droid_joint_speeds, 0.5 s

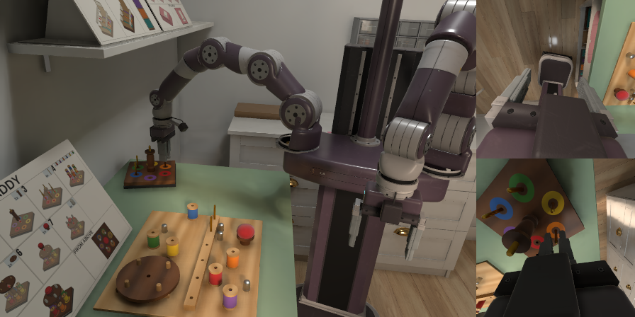R joints 95 47 22 67 0 45 -9, 21 -680 849, 0 1 -100, -100 -9 0, 16. L joints -21 16 23 100 0 41 21, 410 55 955, 0 0 -100, 0 -100 0, 94. Torso joints 683. Base. Camera 1037 -24 1377, -86 -31 -41, -36 93 4

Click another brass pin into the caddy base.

[-0.06, -0.25, 0.06, 0.22, 0.00, -0.02, 0.06, 0.83, 0.00, 0.00, 0.00, 0.00, 0.00, 0.00, 0.00, 0.00, 0.000, 0.000, 0.000, 0.000]
